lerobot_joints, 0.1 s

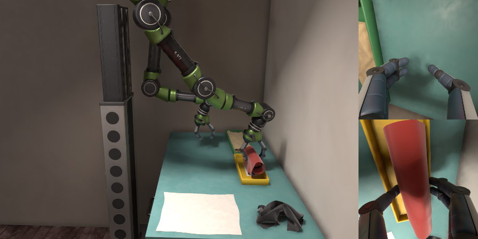R joints -15 32 41 9 -102 15, 573 -73 875, 16 1 -99, 99 0 16, 54, tips 0 -42 145, 12 27 146, -12 29 147. L joints 0 -15 100 0 -111 0, 344 222 869, 24 0 -97, -97 0 -24, 39, tips 0 29 145, 12 -27 147, -12 -28 147. Torso joints 803. Base. Camera 266 -1498 1491, -5 96 -28, 100 5 -1
{"right_j1.pos": -15.5, "right_j2.pos": 31.7, "right_j3.pos": 41.0, "right_j4.pos": 8.5, "right_j5.pos": -102.2, "right_j6.pos": 15.1, "right_grip.pos": 42, "right_thumb_x.pos": 0.0, "right_thumb_y.pos": -42.4, "right_thumb_z.pos": 144.8, "right_index_x.pos": 11.5, "right_index_y.pos": 27.5, "right_index_z.pos": 146.3, "right_middle_x.pos": -11.5, "right_middle_y.pos": 29.0, "right_middle_z.pos": 146.6, "left_j1.pos": 0.2, "left_j2.pos": -15.0, "left_j3.pos": 99.6, "left_j4.pos": -0.1, "left_j5.pos": -110.6, "left_j6.pos": -0.3, "left_grip.pos": 31, "left_thumb_x.pos": 0.0, "left_thumb_y.pos": 28.5, "left_thumb_z.pos": 145.2, "left_index_x.pos": 11.5, "left_index_y.pos": -27.4, "left_index_z.pos": 146.5, "left_middle_x.pos": -11.5, "left_middle_y.pos": -27.5, "left_middle_z.pos": 146.8, "t1.pos": 803.1, "forward.pos": 0.0, "left.pos": 0.0, "turn_left.pos": 0.0}

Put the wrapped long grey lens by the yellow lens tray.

{"right_j1.pos": -15.5, "right_j2.pos": 31.5, "right_j3.pos": 41.5, "right_j4.pos": 8.5, "right_j5.pos": -102.5, "right_j6.pos": 15.2, "right_grip.pos": 31, "right_thumb_x.pos": 0.0, "right_thumb_y.pos": -15.6, "right_thumb_z.pos": 139.5, "right_index_x.pos": 11.5, "right_index_y.pos": 9.9, "right_index_z.pos": 141.2, "right_middle_x.pos": -11.5, "right_middle_y.pos": 9.8, "right_middle_z.pos": 141.2, "left_j1.pos": 0.2, "left_j2.pos": -15.0, "left_j3.pos": 99.7, "left_j4.pos": -0.1, "left_j5.pos": -110.7, "left_j6.pos": -0.4, "left_grip.pos": 31, "left_thumb_x.pos": 0.0, "left_thumb_y.pos": 28.3, "left_thumb_z.pos": 145.1, "left_index_x.pos": 11.5, "left_index_y.pos": -27.7, "left_index_z.pos": 146.3, "left_middle_x.pos": -11.5, "left_middle_y.pos": -27.5, "left_middle_z.pos": 146.8, "t1.pos": 798.8, "forward.pos": 0.0, "left.pos": -0.1, "turn_left.pos": 0.0}
